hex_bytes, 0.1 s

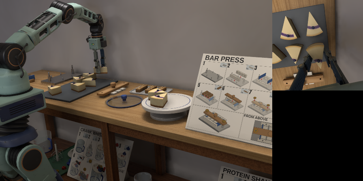R -241 447 1947, 1 100 0, 48 0 88, 42. Base. Camera 538, -2 29 96, 100 8 0

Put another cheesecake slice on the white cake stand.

7927C070581F812866B3C800800800
